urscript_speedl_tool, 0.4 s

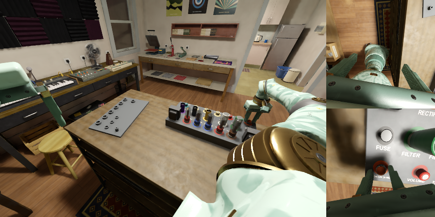R 514 458 537, 1 100 0, -99 1 15, 36. L -266 170 154, 0 100 0, 68 0 73, 110. Base. Head -47 35. Camera 545, 0 57 82, 100 0 0

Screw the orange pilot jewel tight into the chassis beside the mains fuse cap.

speedl(in_tool([0.053, 0.017, -0.147, 0.00, -0.01, -0.15]), a=5) # right
rq_move(171) # right
speedl(in_tool([0.000, 0.000, 0.000, 0.00, 0.00, 0.00]), a=5) # left
rq_move(0) # left
set_base([0.000, 0.000, 0.000])
set_head([0.00, 0.00])
